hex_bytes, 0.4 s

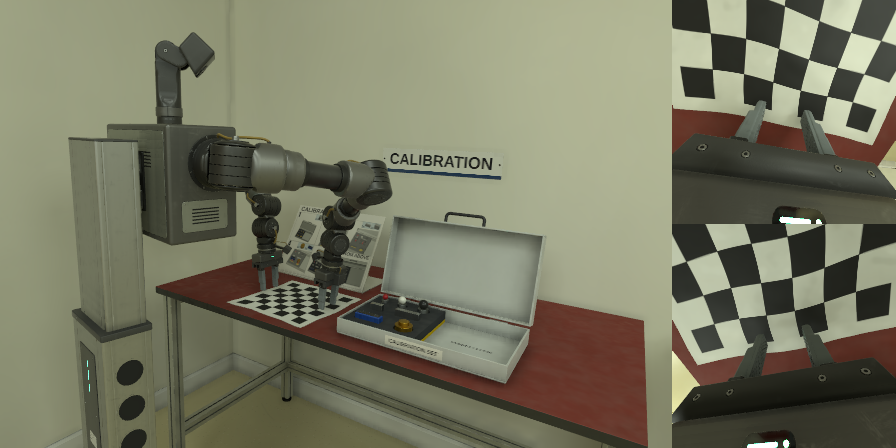R -12 525 1398, -9 99 6, 60 0 80, 50. L -222 525 1558, 8 99 -6, -60 0 -80, 50. Base. Camera 553, 1 19 98, 100 -3 0

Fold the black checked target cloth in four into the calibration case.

7EA8078AE8008008008BF7F57FE8AE8008008008B3800800800
